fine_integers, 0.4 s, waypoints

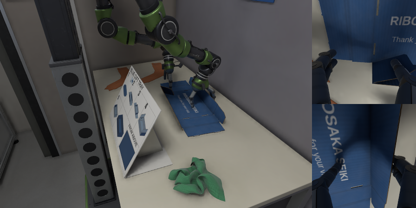R 510 -98 31, 21 -1 -98, 98 -5 21, 100, tips 0 -59 146, 12 58 147, -12 58 146. L 398 135 58, 2 10 -99, -18 -98 -10, 121, tips 0 70 145, 12 -68 147, -12 -68 147. Base. Camera -3 -937 625, 24 81 -53, 95 -30 -4
50982,-9815,3113,21614,20547,2169,10001,0,-5929,14560,1152,5756,14711,-1151,5808,14646,39782,13481,5832,-30242,2764,-99,12068,0,6982,14519,1151,-6787,14659,-1152,-6805,14658,0,0,0

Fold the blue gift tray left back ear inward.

51160,-9928,2406,21382,20337,2509,8500,0,-5244,14655,1152,5871,14689,-1151,5877,14706,42754,19071,6494,-30363,1458,-15,12009,0,6881,14519,1152,-6835,14622,-1151,-6836,14622,2,3,2
